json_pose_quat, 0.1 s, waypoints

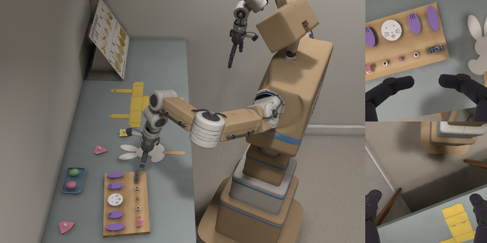R 288 -192 266, 0 0 -100, 0 100 0, 126, tips 0 -74 146, 0 74 147. L 392 486 172, 20 5 -98, 33 -94 1, 31, tips 0 25 130, 0 -23 131. Base. Camera -147 1374 1327, 29 -67 -68, -90 -43 4
{"right": {"position": [0.288, -0.192, 0.266], "rotation": [0.001, 0.000, -1.000, 0.000], "gripper": 0.126, "thumb": [0.000, -0.074, 0.146], "index": [0.000, 0.074, 0.147]}, "left": {"position": [0.392, 0.486, 0.172], "rotation": [0.010, -0.980, -0.168, -0.103], "gripper": 0.031, "thumb": [0.000, 0.025, 0.130], "index": [0.000, -0.023, 0.131]}, "base": [0.000, 0.000, 0.000]}

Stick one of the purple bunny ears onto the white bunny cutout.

{"right": {"position": [0.288, -0.193, 0.266], "rotation": [0.001, 0.000, -1.000, -0.001]}, "left": {"position": [0.392, 0.561, 0.149], "rotation": [0.023, -0.972, -0.201, -0.122], "gripper": 0.029, "thumb": [0.000, 0.024, 0.130]}, "base": [0.000, 0.000, -0.001]}
